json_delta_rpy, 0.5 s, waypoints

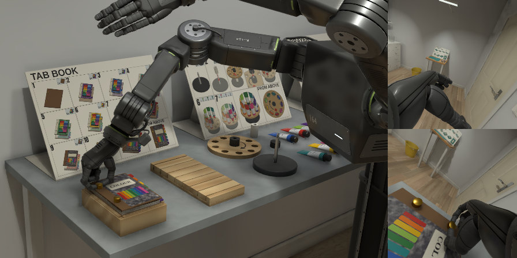R 644 -119 60, -1 0 -100, 96 26 -1, 4, tips 14 27 90, 17 51 92, 5 36 60, -8 34 54, -18 33 49. L 628 47 490, 66 -54 -53, -63 -77 0, 81, tips 13 10 103, 18 -89 104, 3 -90 105, -11 -90 102, -24 -88 86. Base. Camera 791 1031 643, -29 -89 -35, -95 30 4

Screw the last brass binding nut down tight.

{"right": {"position": {"x": -1.9, "y": 0.8, "z": 0.7}, "rotation": {"roll": -0.3, "pitch": -0.7, "yaw": -48.9}, "grip": 0.00, "thumb": {"thumb_x": 0.7, "thumb_y": 7.1, "thumb_z": -2.5}, "index": {"index_x": -0.9, "index_y": -7.2, "index_z": -2.7}, "middle": {"middle_x": 0.0, "middle_y": 0.1, "middle_z": -1.9}, "ring": {"ring_x": 0.0, "ring_y": 0.0, "ring_z": -1.9}, "little": {"little_x": 1.0, "little_y": 0.0, "little_z": -2.0}}, "left": {"position": {"x": -0.4, "y": 1.0, "z": 0.1}, "rotation": {"roll": -0.1, "pitch": -0.1, "yaw": 0.0}}}
